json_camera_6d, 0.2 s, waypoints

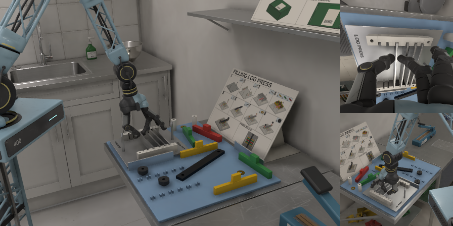R -126 79 1479, 19 89 41, 89 -33 32, 5, tips 0 -16 175, 30 96 176, 0 13 177, -30 96 176. Camera 1489, -4 -93 -37
{"arm": {"position": [-0.126, 0.079, 1.479], "rotation": [-0.420, -0.306, 0.855, 0.888, -0.332, 0.317], "gripper": 0.005, "thumb": [0.000, -0.016, 0.175], "index": [0.030, 0.096, 0.176], "middle": [0.000, 0.013, 0.177], "ring": [-0.030, 0.096, 0.176]}}

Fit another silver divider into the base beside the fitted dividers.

{"arm": {"position": [-0.125, 0.079, 1.479], "rotation": [-0.420, -0.306, 0.855, 0.888, -0.332, 0.317], "gripper": 0.017, "thumb": [0.000, -0.020, 0.175], "index": [0.030, 0.117, 0.163], "middle": [0.000, 0.019, 0.178], "ring": [-0.030, 0.117, 0.164]}}
